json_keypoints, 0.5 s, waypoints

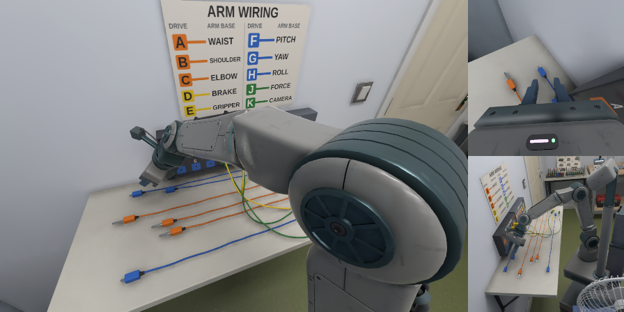R 391 460 92, 17 67 -73, 98 -8 16, 32. Base. Head 6 36. Camera 11 160 464, 81 9 -58, 11 -99 0
{"arm": {"points": [370.4, 380.1, 178.9, 365.6, 462.1, 87.7, 416.4, 458.0, 95.9]}, "base": [0.0, 0.0, 0.000], "head": [0.107, 0.622]}

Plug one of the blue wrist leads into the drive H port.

{"arm": {"points": [377.0, 421.5, 129.5, 363.7, 505.6, 41.1, 414.5, 507.2, 50.1]}}
